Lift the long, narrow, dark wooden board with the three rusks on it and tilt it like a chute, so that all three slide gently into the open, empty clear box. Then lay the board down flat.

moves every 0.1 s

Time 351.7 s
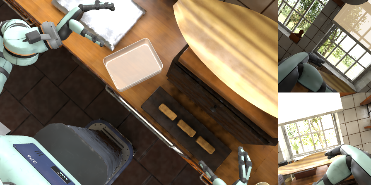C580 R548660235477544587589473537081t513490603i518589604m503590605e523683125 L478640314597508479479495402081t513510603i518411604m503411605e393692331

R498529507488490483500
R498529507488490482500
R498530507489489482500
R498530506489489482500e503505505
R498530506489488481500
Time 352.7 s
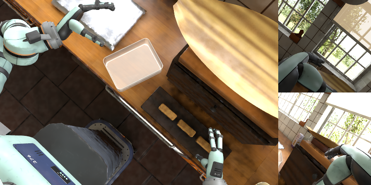C580 R549698243492585553531452582081t513490603i518589604m503590605e527688131 L478640314597508479479495402081t513510603i518411604m503411605e393692331

R498532507492485481500
R498532507493485481500e503519514
R498533507493484480500
R499534507493484480500
R500534508494483481500
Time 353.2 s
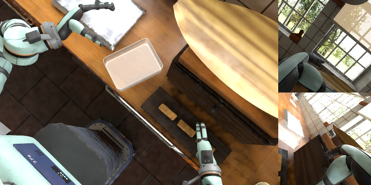C580 R549718247511591541488460591081t513490603i518589604m503590605e528698138 L478640314597508479479495402081t513510603i518411604m503411605e393692331

R500534508494483481500
R501534509494483481500
R502535509495483481500
R503535510495483482500
R504535510495483482500
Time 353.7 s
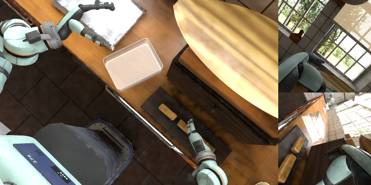C580 R552738252529588538448481583081t513490603i518589604m503590605e529707148 L478640314597508479479495402081t513510603i518411604m503411605e393692331

R506535511496484483500
R506534511497486485500
R505527509498489488500e495515518
R504518506498492491500e496511513
R502508503
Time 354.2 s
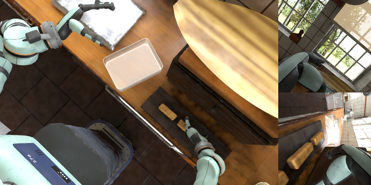C580 R555753257539582542429499570081t513490603i518589604m503590605e527715158 L478640314597508479479495402081t513510603i518411604m503411605e393691331

hold
hold
hold
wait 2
R499497499
R498497499
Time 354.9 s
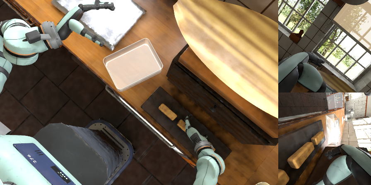C580 R556753257540582541429499570081t513490603i518589604m503590605e527716158 L478640314597508479479495402081t513510603i518411604m503411605e393692331

R498497499
hold
hold
hold
R502504507
R506510516
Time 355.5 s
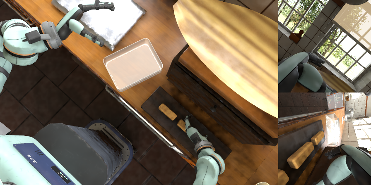C580 R556754258540582541429499570081t513490603i518589604m503590605e527716159 L478640314597508479479495402081t513510603i518411604m503411605e393692331

R509517523500499499500
R511523526
R510528524
R507530519
R504525511
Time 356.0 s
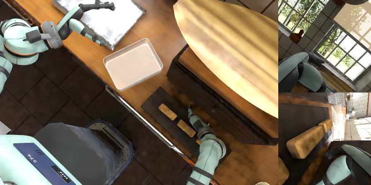C580 R561766270539582542428499569081t513490603i518589604m503590605e526721177 L478640315597508479479495402081t513510603i518411604m503411605e393691331

R500518503
R494509495
R489502487
R485499481500501500500
R481499477
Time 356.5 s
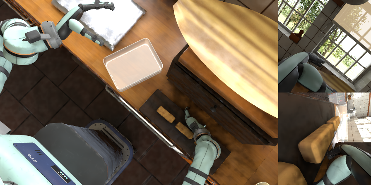C580 R559773268540582541429499570081t512490603i517589604m503590605e523724173 L478640314597508479479495402081t513510603i518411604m503411605e393691331

R479499475500501500500i502500500
R480499475
R484499480t504499500
R488499487500500500500
R493499493t504499500i502500500
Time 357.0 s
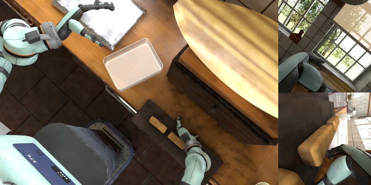C580 R550773257541582541430499571081t511490603i517589604m503590605e519725160 L478640314597508479479495402081t513510603i518411604m503411605e393692331

R497495498t503502501i501494501m500497500
R498485499499498495500t501508501i500488501m500492500
R497474498497496489500t500511501i500485501m500488500
R494467495496494484500t499512500i500488500m500488500
R490466491496493481500t500511500i500489500m500488500e505489487
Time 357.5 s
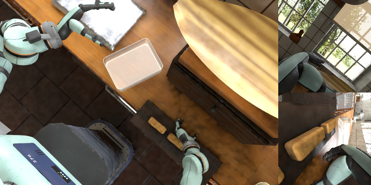C580 R549763256550576540427513567063t513500605i518574605m503578605e522720156 L478640314597508479479495402081t513510603i518411604m503411605e393692331

R486472487496492481500t500512500i500496500m500488500e500492484
R483478483496492480500t500506500i500496500m500495500
R480484480495492480500t500505500m500495500
R478490478495492480500t500506500i500494500m500498500
R478494477495493480500t501519497i499487498m500494499
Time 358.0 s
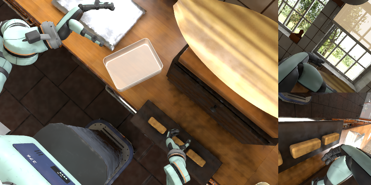C580 R540752247570557543429546553043t513511605i518567605m503568605e519717145 L478640314597508479479495402081t513510603i518411604m503411605e393692331

R478496477496493480500t500501500i500499500m500499500
R478499477496492480500i500504500e479505479
R479501478495492480500
R480504478495493480500
R481506479495493480500
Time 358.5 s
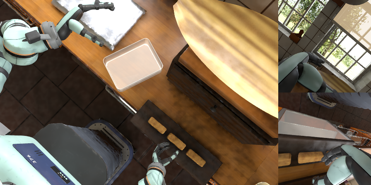C580 R529752234580532550446575538041t513513605i518566605m503566605e508718134 L478640314597508479479495402081t513510603i518411604m503411605e393692331

R483509481496493480500
R486512484496493480500
R488516487495492480500
R491519489495492479500
R494522492496493479500
